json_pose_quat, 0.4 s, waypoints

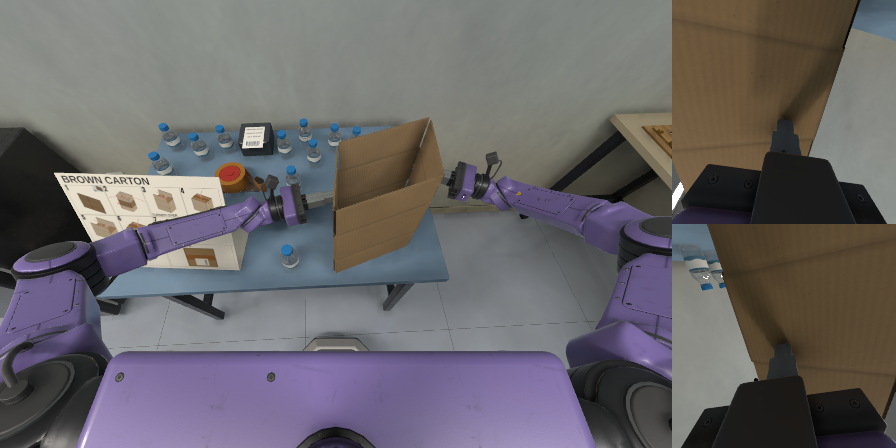R 593 -251 218, 36 93 0, -93 36 0, 0. L 507 15 219, 25 -97 2, 97 25 1, 0. Base. Head 0 60. Camera 117 0 757, 50 0 -87, 0 -100 0
{"right": {"position": [0.593, -0.251, 0.218], "rotation": [0.584, -0.401, 0.582, 0.399], "gripper": 0.000}, "left": {"position": [0.507, 0.015, 0.219], "rotation": [0.566, 0.433, 0.551, -0.435], "gripper": 0.000}, "base": [0.000, 0.000, 0.000], "head": [0.000, 1.050]}

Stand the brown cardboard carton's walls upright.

{"right": {"position": [0.610, -0.243, 0.201], "rotation": [0.566, -0.425, 0.566, 0.422]}, "left": {"position": [0.489, 0.019, 0.202], "rotation": [0.595, 0.387, 0.589, -0.387]}}
